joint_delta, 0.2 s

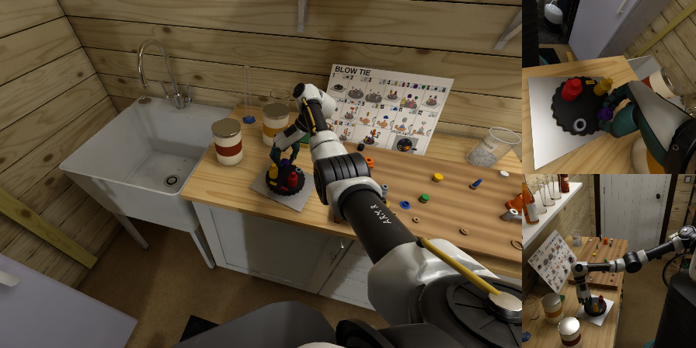R joints 57 19 39 47 -102 -93, 572 -315 972, 0 0 -100, 9 100 0, 24, tips 16 26 125, 24 64 126, 6 65 126, -10 40 66, -21 39 59. Torso joints 447. Base. Head -21 48. Camera 68 -32 1548, 62 -24 -75, -36 -93 0

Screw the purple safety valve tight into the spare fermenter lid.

R441512608525514596483t500515496i499496499m500495498r500500498l501500497 B500500500
